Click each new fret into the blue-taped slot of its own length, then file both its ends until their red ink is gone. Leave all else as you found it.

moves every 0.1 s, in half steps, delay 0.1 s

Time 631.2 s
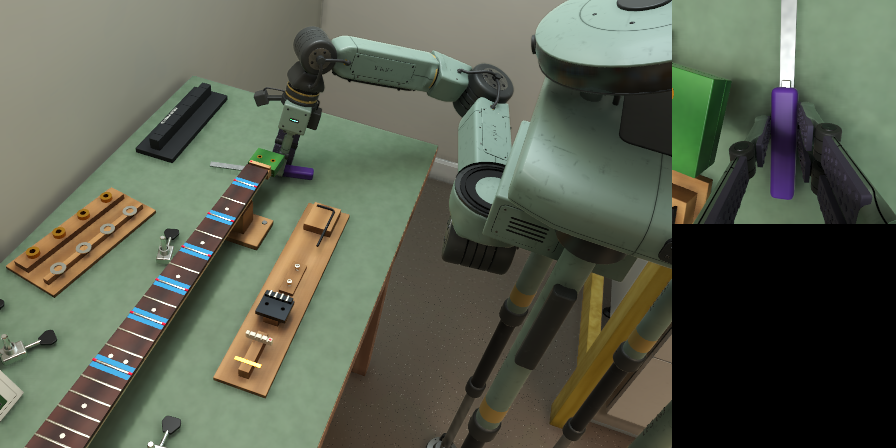C545 R487704494478596484506517598024e587669518

hold
hold
R500496500
R501482502
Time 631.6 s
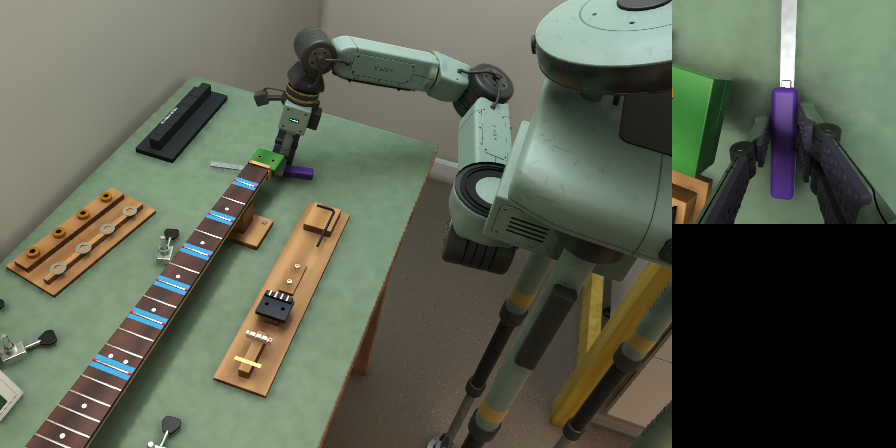C545 R488704494478596484506517598023e587669518

R500462506
R500434511501502508500
R499410515501504519500
R501392519501504527500
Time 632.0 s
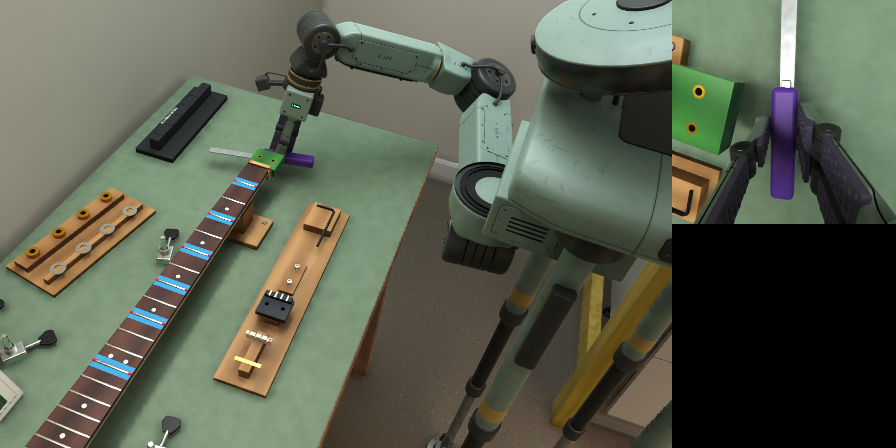C545 R487694496474596485506517598023e587666517

R499382520502504529500
R499382504501506527500
R502392482500508523500
R507432438502510512500
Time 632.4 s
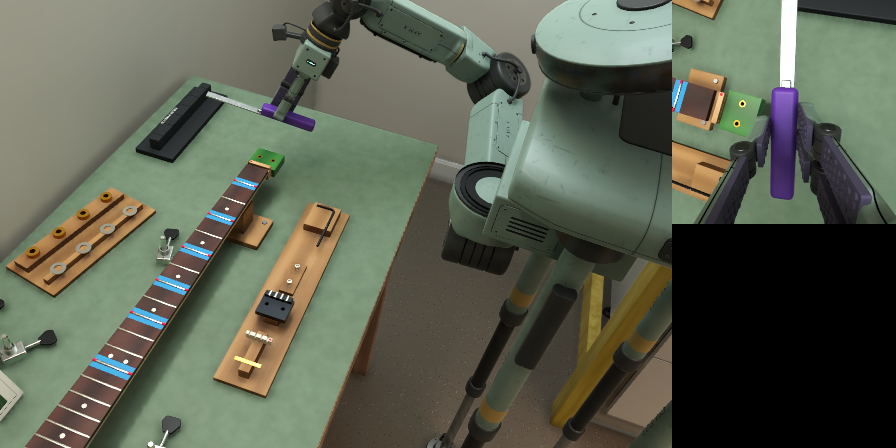C545 R488668497454588488507517598023e593659515

R512470398502514499500
R513498378502514493500
R514502376501514491500
R515508373500514489500e465446485
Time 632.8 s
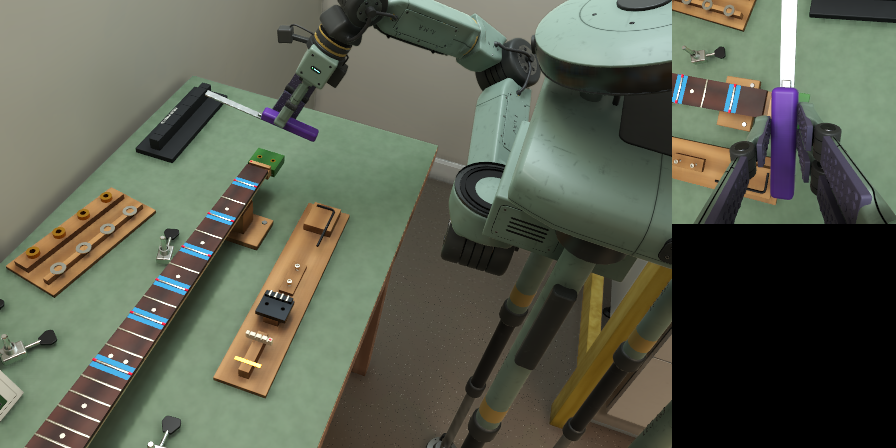C545 R490664477455589493516515598023e593651512

R514516380501514491500e441468496
R511542407499514492500e431504510
R508562433499512492500e446510509
R505566466500510494500e472510506
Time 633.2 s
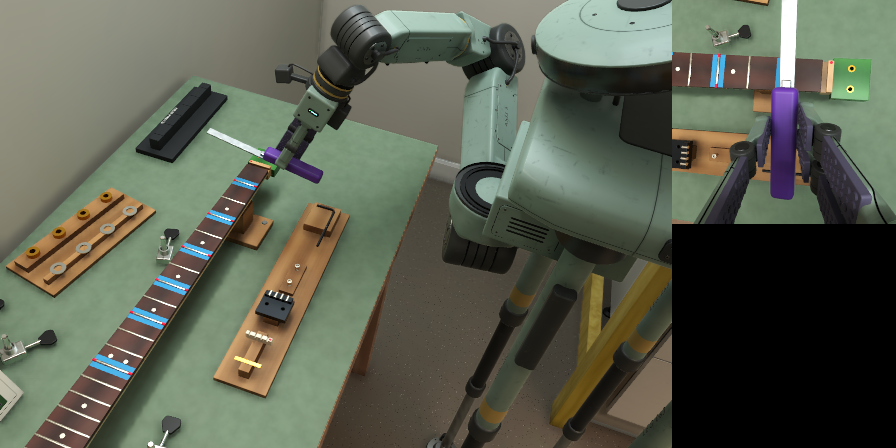C545 R492670455460592499527513595023e583643511

R502550487501506496500
R501528497
hold
hold
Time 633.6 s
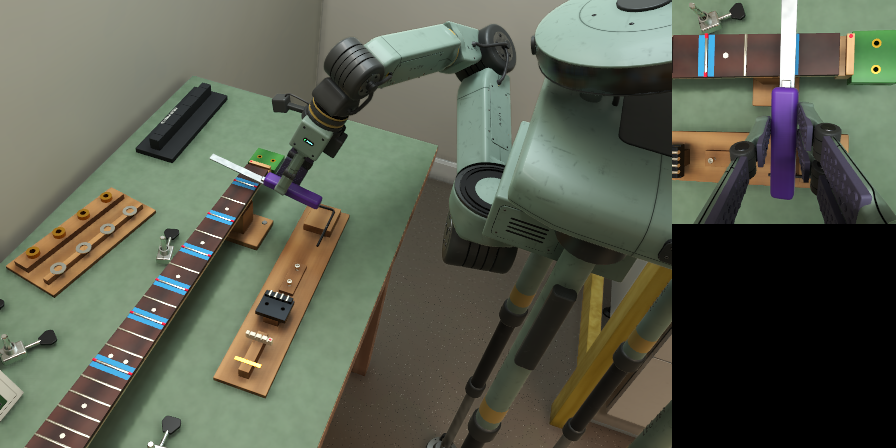C545 R493678452462593500530512594023e580645511

hold
R498512501
R496524501
R496526501
R496518501
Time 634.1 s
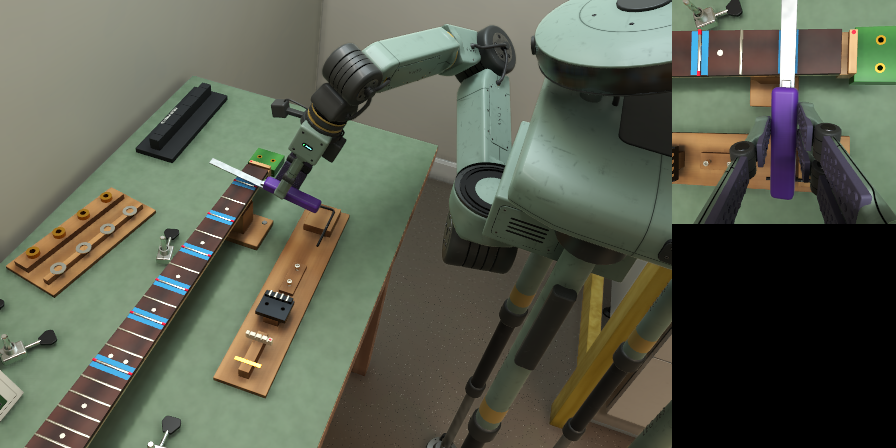C545 R492682453463593500530512595023e580646512

R498510501
hold
hold
R517506494
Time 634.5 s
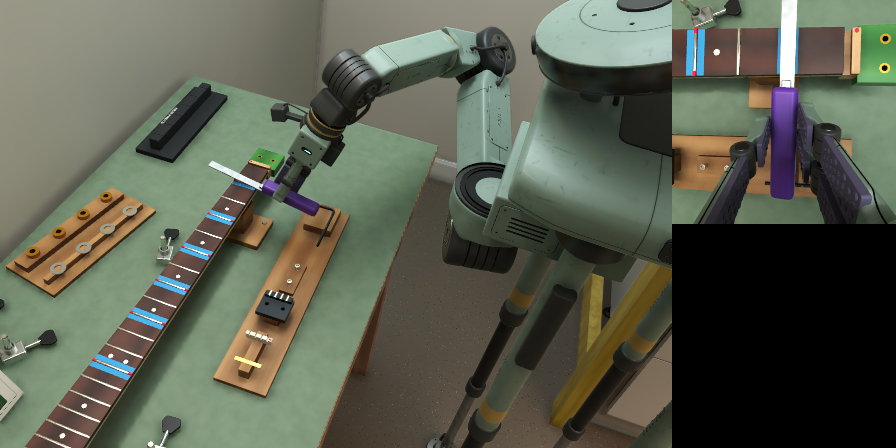C545 R492683453462592500530512595023e580647512

R534510489
R550512484
R553512483
R551512481
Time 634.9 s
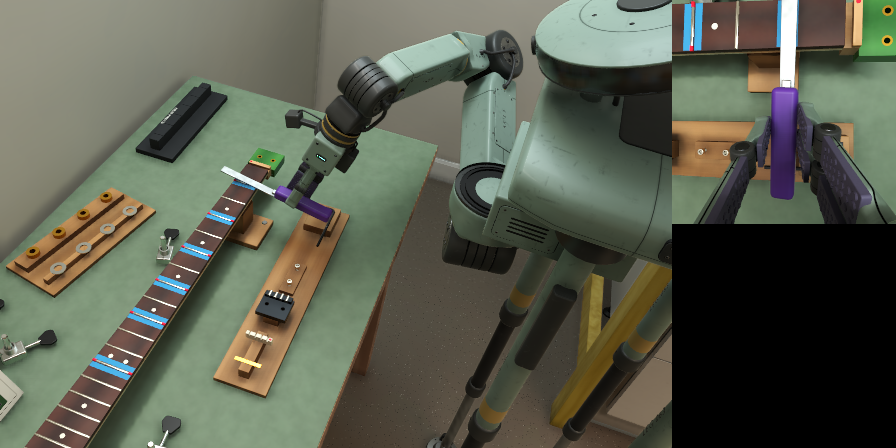C545 R499685450461592501530512595023e584648512

R541508485
R525498480
R506488475
R487488452e451458488
